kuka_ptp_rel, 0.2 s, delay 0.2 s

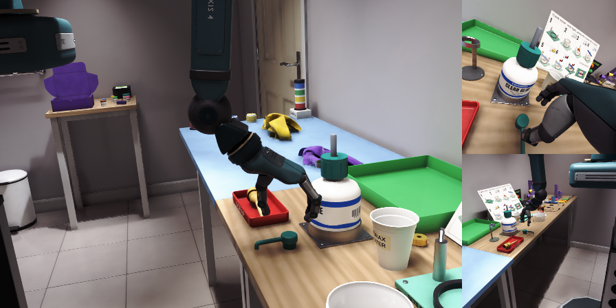R joints 15 70 116 -45 19, 506 -97 81, 11 17 -98, 86 -51 0, 65, tips 15 7 124, 22 86 125, 5 86 125. Torso joints 875. Base. Camera 266 -808 414, 19 94 -28, 97 -21 -7

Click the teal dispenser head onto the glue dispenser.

PTP_REL {A1 -0.66, A2 3.08, A3 -3.01, A4 -0.06, A5 0.34}
GRIP(48.8)
SET_thumb({thumb_x 0.1, thumb_y 2.5, thumb_z 0.1})
SET_index({index_x 0.0, index_y -3.5, index_z 0.0})
SET_middle({middle_x 0.3, middle_y -3.5, middle_z 0.0})
